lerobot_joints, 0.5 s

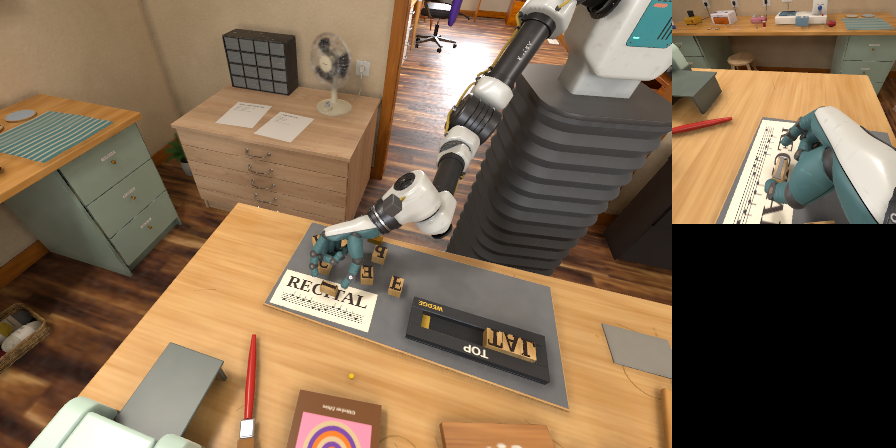R joints 28 27 52 -24 -55 122, 550 -607 58, 60 -17 -78, -27 -96 0, 30, tips 15 15 124, 15 78 125, 7 43 74, -10 40 66, -21 39 59. Torso joints 458. Base. Camera 908 -552 559, -70 -9 -70, -15 99 2
{"j1.pos": 27.5, "j2.pos": 26.8, "j3.pos": 52.1, "j4.pos": -23.7, "j5.pos": -54.7, "j6.pos": 121.8, "grip.pos": 32, "thumb_x.pos": 14.9, "thumb_y.pos": 15.3, "thumb_z.pos": 123.9, "index_x.pos": 15.3, "index_y.pos": 78.0, "index_z.pos": 125.2, "middle_x.pos": 6.6, "middle_y.pos": 43.3, "middle_z.pos": 74.3, "ring_x.pos": -9.7, "ring_y.pos": 40.1, "ring_z.pos": 65.7, "little_x.pos": -21.4, "little_y.pos": 38.8, "little_z.pos": 59.3, "t1.pos": 458.1, "forward.pos": 0.0, "left.pos": 0.0, "turn_left.pos": 0.0}

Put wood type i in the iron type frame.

{"j1.pos": 28.5, "j2.pos": 26.0, "j3.pos": 46.3, "j4.pos": -25.6, "j5.pos": -49.8, "j6.pos": 124.1, "grip.pos": 27, "thumb_x.pos": 15.0, "thumb_y.pos": 18.7, "thumb_z.pos": 125.0, "index_x.pos": 15.3, "index_y.pos": 75.3, "index_z.pos": 125.2, "middle_x.pos": 6.5, "middle_y.pos": 43.3, "middle_z.pos": 74.3, "ring_x.pos": -9.7, "ring_y.pos": 40.1, "ring_z.pos": 66.3, "little_x.pos": -21.2, "little_y.pos": 38.8, "little_z.pos": 59.3, "t1.pos": 458.1, "forward.pos": 0.0, "left.pos": -0.2, "turn_left.pos": 0.0}
